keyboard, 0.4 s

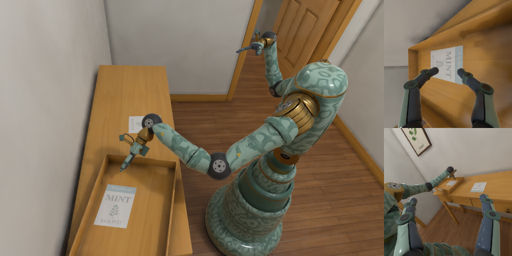R 297 493 933, -67 7 -74, -67 36 65, 83, tips 0 -50 96, 0 49 97. L -140 690 451, -47 68 -56, 10 67 73, 25, tips 0 18 96, 0 -18 97. Camera 779, 9 72 69, 99 -12 0

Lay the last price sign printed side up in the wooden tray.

L> d4 r1 w49 k2 e15 l3
